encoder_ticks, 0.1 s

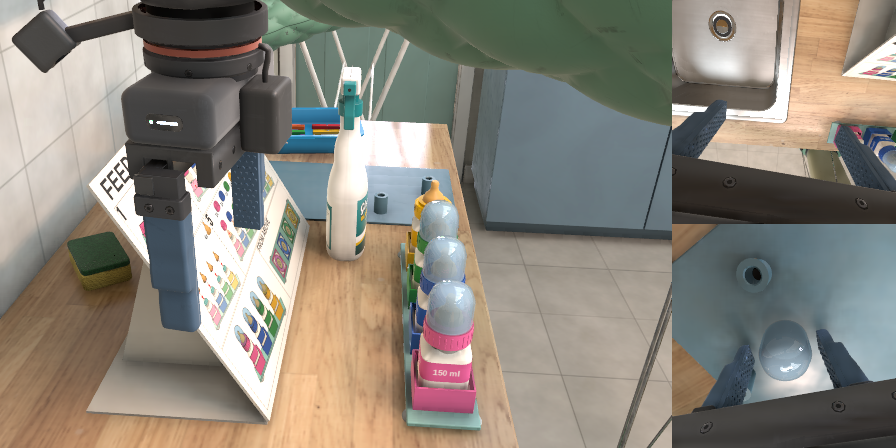R joints 70 25 -85 65 -105 78 -128, 948 -135 936, 0 0 -100, -19 -98 0, 64. L joints 69 81 -68 116 87 -92 34, 633 526 1207, 0 0 -100, 0 -100 0, 110. Torso joints 885. Base. Camera 492 874 1430, 17 -86 -48, -98 -20 2
2839,2327,1078,2788,848,2938,594,64,2834,2969,1270,3364,3040,1001,2435,110,885,0,0,2048

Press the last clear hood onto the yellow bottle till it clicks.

2838,2327,1077,2785,847,2934,593,64,2834,2969,1270,3364,3040,1001,2435,110,885,0,0,2048
